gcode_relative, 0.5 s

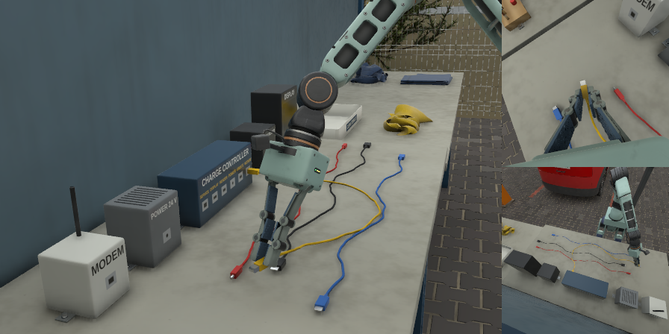R 498 251 936, 17 48 -86, 94 -34 0, 14. Base. Camera 202 1003 1345, 37 -88 -31, -92 -38 -4

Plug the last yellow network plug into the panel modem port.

G91 G1 X41.1 Y15.2 Z16.0 A-0.4 B0.0 C-20.8 S0.4
